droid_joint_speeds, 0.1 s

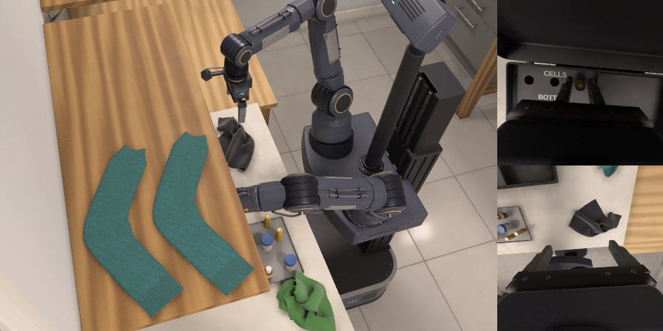R joints -14 11 8 87 -20 90 24, 410 -176 287, 0 0 -100, 0 -100 0, 110. L joints -8 62 4 51 -34 50 23, 730 119 56, 40 0 -92, 0 -100 0, 30. Torso joints 462. Base. Camera 724 825 1466, -20 -54 -82, -95 30 3

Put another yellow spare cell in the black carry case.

[0.00, 0.00, 0.00, 0.00, 0.00, 0.00, 0.00, 0.00, -0.03, -0.07, 0.02, -0.05, 0.03, 0.13, -0.04, 0.73, 0.000, 0.000, 0.000, 0.00]
